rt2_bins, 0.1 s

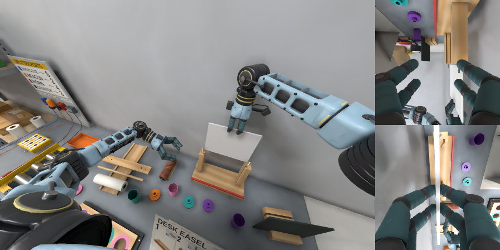R 557 -10 408, -1 1 -100, -100 1 1, 0, tips 18 -7 130, 19 8 131, -19 8 131, -19 -7 131. L 473 231 238, 1 -91 -42, 100 1 1, 58, tips 18 37 131, 19 -37 131, -19 -37 131, -19 37 131. Base. Head 22 41. Camera 133 33 770, 70 27 -66, 37 -93 0

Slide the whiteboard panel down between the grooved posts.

0 128 128 126 128 128 128 255 128 128 128 128 128 128 128 128 128 128 128 128 128 128 128 128 128 128 122 128 128 128 128 128 128 128 128 128 128 128 128 128 128 128 128 128
